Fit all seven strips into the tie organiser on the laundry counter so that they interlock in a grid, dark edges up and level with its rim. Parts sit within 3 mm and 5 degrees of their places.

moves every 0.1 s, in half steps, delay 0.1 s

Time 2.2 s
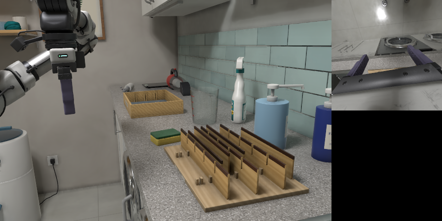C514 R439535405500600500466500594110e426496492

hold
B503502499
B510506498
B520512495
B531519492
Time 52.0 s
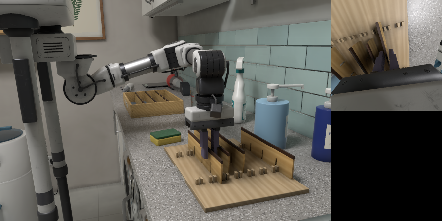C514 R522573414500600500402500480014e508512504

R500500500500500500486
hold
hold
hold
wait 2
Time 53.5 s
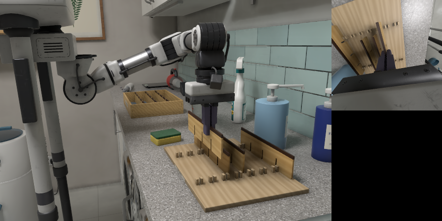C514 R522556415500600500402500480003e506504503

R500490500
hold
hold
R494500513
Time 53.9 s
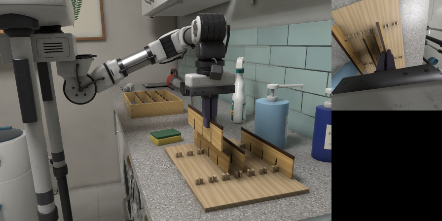C514 R521552415500600500402500480003e505503503

R485498532
R470498560500498500500
R458496584500496500500
R450496599500490500500
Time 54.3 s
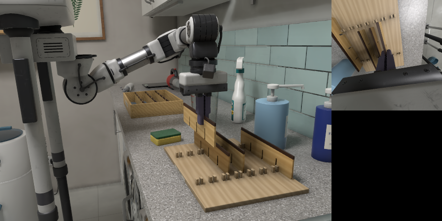C514 R517552423501600500402501479003e504502509

R447496603502484502500
R449498603502478502500e446502599
R451498605502474502500e437506599
R452498608500472502500
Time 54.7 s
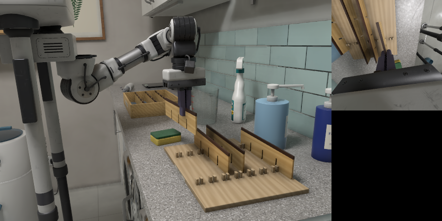C514 R507552443501600500405501467003e494501530

R454496608500470502500
R458496609502470502500
R460498609502468502500
R464498612502466500500
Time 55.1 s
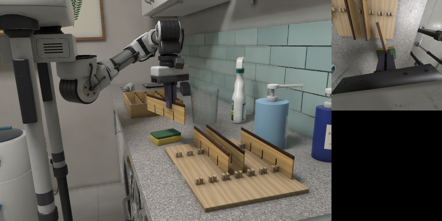C514 R498551468500600500416500446003e473504554

R468498612500464500500
R472498613500462500500
R474500613502462502500
R475500616502460502500
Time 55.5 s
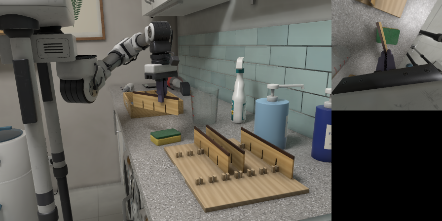C514 R493551487501600500430500429003e455508566

R477500616502460502500e363506531
R481500616500460500500e361500518
R482500615502462500500e368486503
R483500615502462500500e379488495
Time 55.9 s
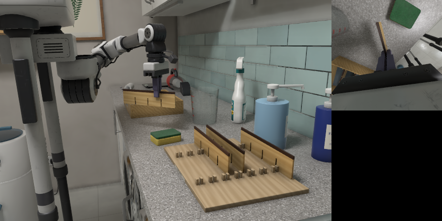C514 R488551511500600500452500412003e429511573

R487500615502462500500e398494490
R491500616500462500500
R493500616500464500500
R495500617502466500500
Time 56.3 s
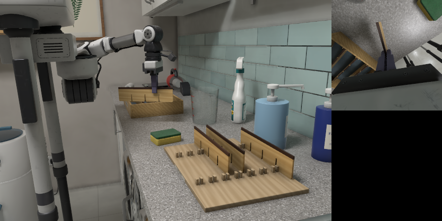C514 R486551534500600500476500403003e408511571

R500502615502466500500e452478482
R502502616502468500500e469468481
R506500616502470500500
R510502615502472498500
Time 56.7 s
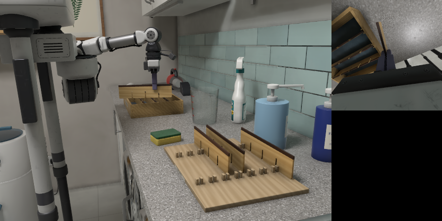C514 R486551557500600500499500400003e398509569

R514502616502474500500
R514502616502478500500
R516502614502480500500
R517502608
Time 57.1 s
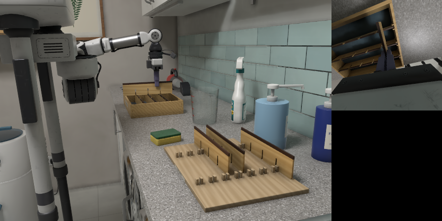C514 R488551584500600500518500402003e401510570

R514502600502494500500
R512502579
R511502556
R509500532
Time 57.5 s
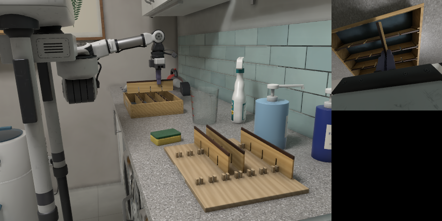C514 R490552599499600500521500402003e406511571

R506500515
hold
hold
hold
R500514498
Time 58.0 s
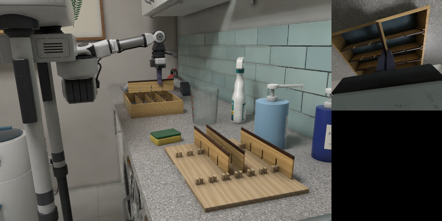C514 R491552602500600501521501402003e408511572

R500528498498500500500
R498540498
R498540498
R498540498
